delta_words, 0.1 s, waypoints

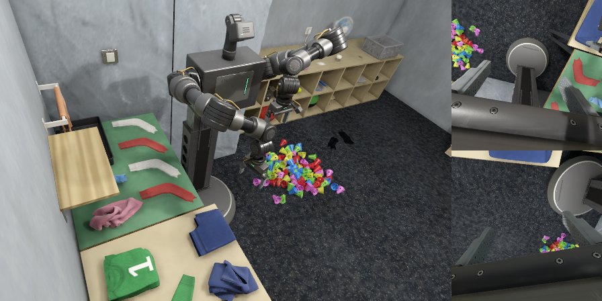R 270 999 870, 0 100 0, -73 0 69, 110. L 360 809 1062, 0 100 0, -85 0 -53, 110. Base. Camera 2058, 10 69 72, 99 -15 0

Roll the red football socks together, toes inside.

R near 1 tipright 1 L right 0 B500500482
